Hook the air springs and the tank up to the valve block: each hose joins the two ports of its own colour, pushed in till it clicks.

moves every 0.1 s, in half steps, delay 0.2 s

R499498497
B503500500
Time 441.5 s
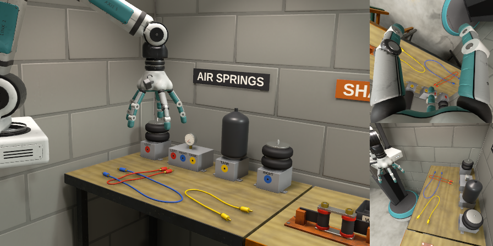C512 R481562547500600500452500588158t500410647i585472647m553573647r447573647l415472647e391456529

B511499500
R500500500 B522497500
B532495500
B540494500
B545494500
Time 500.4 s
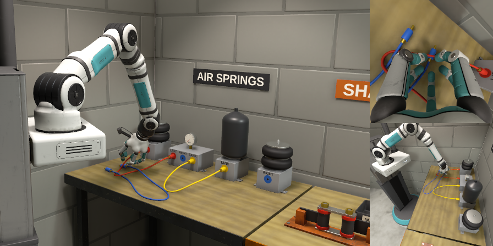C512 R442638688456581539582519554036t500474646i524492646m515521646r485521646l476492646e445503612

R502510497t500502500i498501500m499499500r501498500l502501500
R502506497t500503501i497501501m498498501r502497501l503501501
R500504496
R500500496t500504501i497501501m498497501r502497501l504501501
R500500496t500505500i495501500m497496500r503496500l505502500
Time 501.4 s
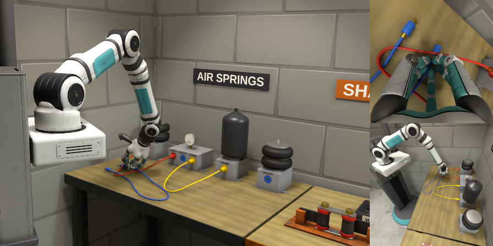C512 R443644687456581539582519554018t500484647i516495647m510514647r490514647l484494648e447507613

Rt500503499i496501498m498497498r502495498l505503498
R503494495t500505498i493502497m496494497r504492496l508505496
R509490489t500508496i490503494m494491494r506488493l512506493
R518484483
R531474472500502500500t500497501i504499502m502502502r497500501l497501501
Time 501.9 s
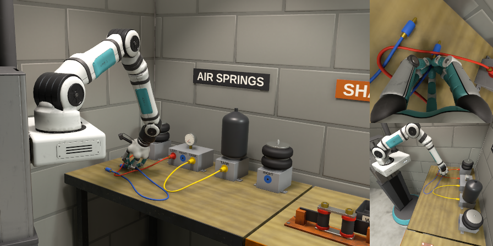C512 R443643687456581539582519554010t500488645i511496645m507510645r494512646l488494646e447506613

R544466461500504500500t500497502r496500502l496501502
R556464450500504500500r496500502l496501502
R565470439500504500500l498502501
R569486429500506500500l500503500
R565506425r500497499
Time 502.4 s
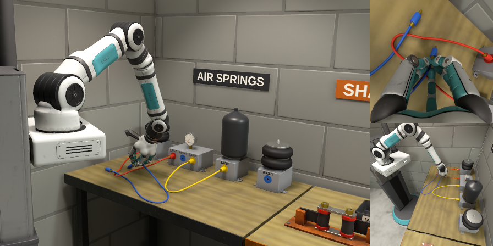C512 R453637679457581540583519552013t500486647i513496646m508511646r491513648l485494648e452500606

R554524430500504500500l501503499
R543534444500504500500r500496498l501503498
R526534462498504499500r501496498l502504498
R512528479498504499500r501495498l502504498
R505518489
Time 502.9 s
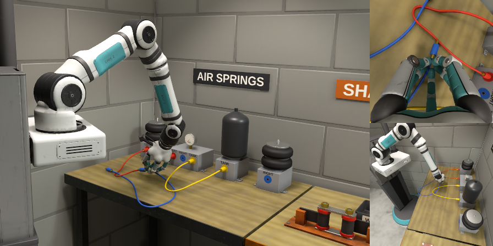C512 R470640661458580542585519549013t500486647i513496646m508511646r490513648l485494648e464500598

R503508495501502498500l502505498
R501502498r501495498l503505498
hold
Rr502495498
Rl503506498
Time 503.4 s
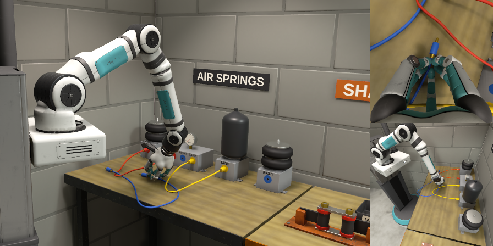C512 R472645659460581543587518546013t500486647i513496646m508511646r491512647l486494647e466503598

hold
Rr501495498
hold
Rt500499500m500501501r500495498l501506498
R498496496t500497500i503499501m502503501r498497498l498505498
R495496497t500499500i501500501m500501501r499496498l500506498
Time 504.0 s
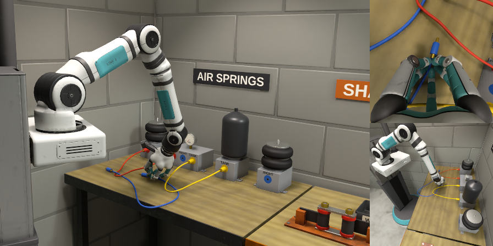C512 R472645659460581543587518546012t500486647i513496646m508511646r492512647l487495647e466503598

R490496501500496500500t500497500i504499500m502503500r497499498l497505498
R488496504500492500500t500499500i501500500m500501500r499498498l499506498
R484494511500488500500t500496499i504499499m502503499r497500498l495504498
R479494515500484500500t500499500i501500500m501501500r499499499l498504499
R476494516500482500500t500496500i504499500m503504500r497501499l494503499
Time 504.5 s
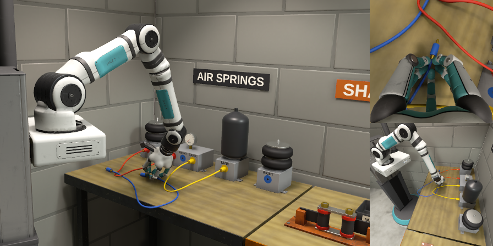C512 R470644659459581542585518549018t500483647i516495647m510513647r490514646l484495646e465502599

R476496513500482500500t500494500i506498500m504506500r496505499l492501499
R482496510500486500500i506498500r496505499l491500499
R488496504500490500500r497505500l493498500
Rr500503501l499496501
Rr501501502l502496502
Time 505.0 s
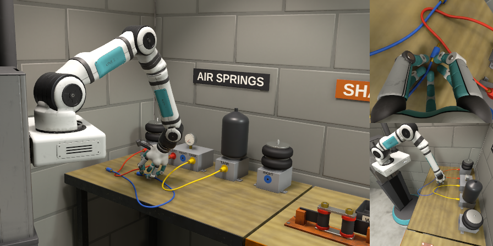C512 R464644663453581535577519561031t500477646i521493646m513519646r485518645l476497644e462504602

hold
Rr501499501
hold
hold
hold
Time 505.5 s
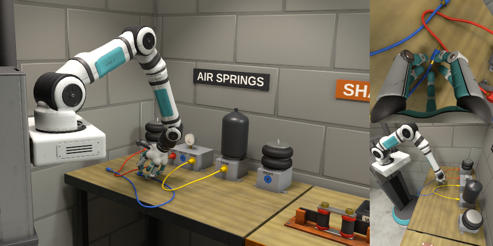C512 R464643664452581534576518563034t500475646i523493646m514520646r484520647l475492646e462504602

R495492501502498501500t500498500i502499500m502502500r499502500l499499500
R489488507
R482492515500494500500t500498500i502499500
R475498518500490500500t500501500i499500500m499499500r501499500l501501500
R481504512t500503499i495501498m497496498r503496498l504502498
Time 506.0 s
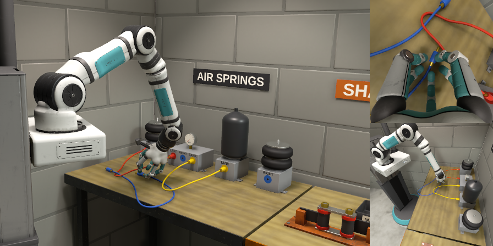C512 R463642665451581534575518564036t500474646i524492646m515521646r484521647l475492646e461504603

R492506505500496500500t500501500i499500500m500499500r501499500l501501500
R497504501t500501500i499501500m499499500r501499500l501500500
Rt500503499i496502498m497496498r503496498l505501498
Rt500500501i501500500m500501500r501500500l500500501
Ri501499501m501501501r499501501
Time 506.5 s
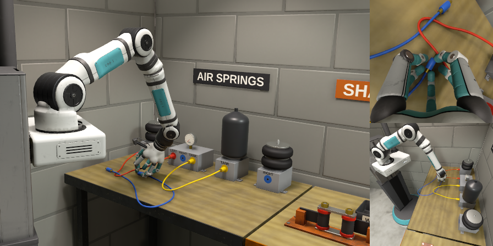C512 R459643668450581531571519568034t500475646i523492646m515520646r485520646l477493646e459506605

Rt500498501i503499502
Rt500501500m501501501r500500501l500500501
R501504498501504498500l501500500
R501510498500506496500t500505498i495502498m497496498r503496498l506502498
R502510497t500501500i499500500m500499500r501499500l502501500
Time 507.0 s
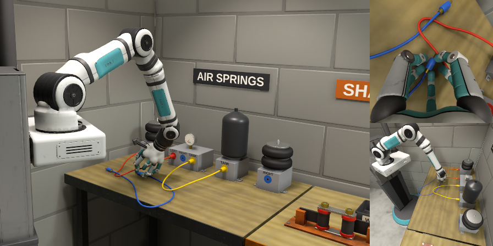C512 R459643668450581531571519568034t500475647i524492647m515520646r486520647l477493647e459506605

R502508497499502497500t500504500i496501500m498497500r502497500l504502500
R502506497t500503501i497501501m498498501r501497501l503502501
R502506497t500504500i496501500m497496500r497501501l500502501
R502506497t500505500i495502500r496502501l496501501
R500504496t500505500i497501500m497496500
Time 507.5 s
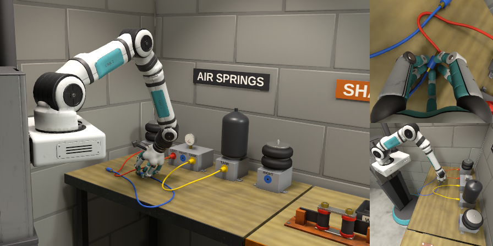C512 R460646668453582532574517565024t500480647i520493647m513518646r491516646l484493646e459506606

R500504496i499500500m497497500
Rm497496500
R500502496t500502498i494502497m498498498r499498500l501503499
R500496496t500504497i490503495m497495496r501495498l505504498
R504486493
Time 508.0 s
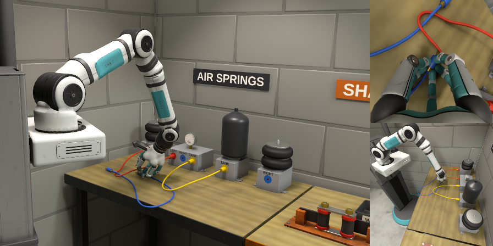C512 R460646668453582532574517565016t500486647i519494647m509513647r492516645l485492645e460507606

R508474491m498497498
R514456488t500502499i496502498r501494498l505504497
R517446484t500502499
R513462487
hold
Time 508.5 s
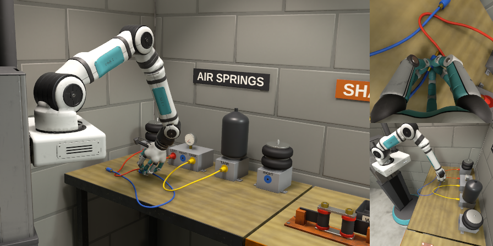C512 R462641666453582532574517565011t500488644i512496644m507510644r492515645l486493645e460502603

hold
R498498499
R500494496500502500500t500502499
R508484479499508502500
R520472456498514503500
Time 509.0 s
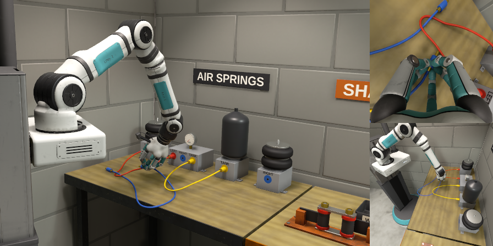C512 R464636665453582532574517565011t500489644i512497644m507510644r492515645l486494645e460499601

R532464433498522503500m499499499
R540462414498530503500m498497498
R544470405498536503500
R548482405498538503500
R553492408496538502500
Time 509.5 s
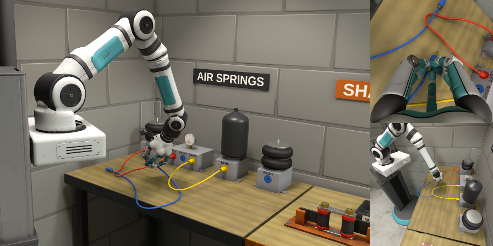C512 R471629652457582539583520551011t500489644i512497644m507510644r492515645l486494645e462490591

R562500414496538502500
R573502425496540502500
R584502439499542502500
R593500458500540500500t500503499i495501498m498497498r502494497l506504497
R599496476501538498500t500504498i494501497m497496497r502493496l507504496
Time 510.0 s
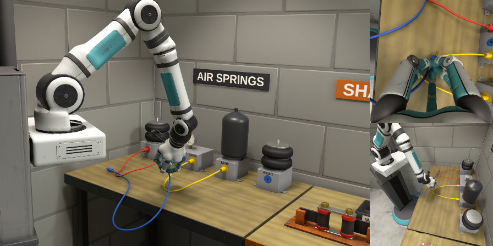C512 R488627628471582550596523517011t500489644i512497644m507510644r492515645l486493645e469484574

R602492487502536497500i493502496m497495496r503492495l508505495
R603490492502536497500t500505498
R604492495502536497500m497495497r503492496
R603494497503534495500
R604496495503534495500
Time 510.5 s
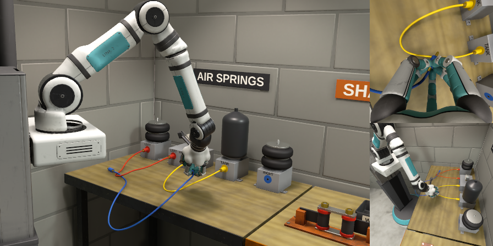C512 R516627622492581558596523482009t500489644i510497643m506510643r493514644l487493645e475487566

R603500497502536497500m497494497l508505495
R603506497502536497500
R603512497502536497500
R601518496503536495500
R598522496503534495500
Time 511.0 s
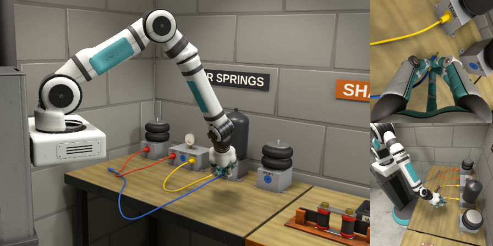C512 R546627622514579559585521452009t500490645i510497643m506510643r493514644l487493645e481494565

R591524497503532495500
R582524496503530495500
R563520496502524497500
R545514499501516498500
R526506504501508498500
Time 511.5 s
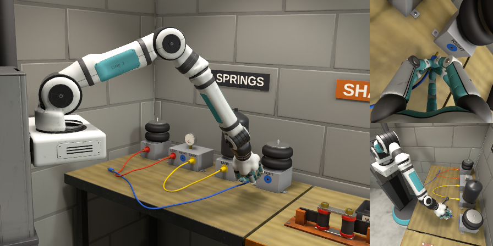C512 R573633621534577554567520428009t500490645i510497643m506509643r493514644l487493645e489507566

R514502508t500502499i497501499m499497499r501495498l505504498
R506498509
R503496507r501494498
R501498503l505504497
hold
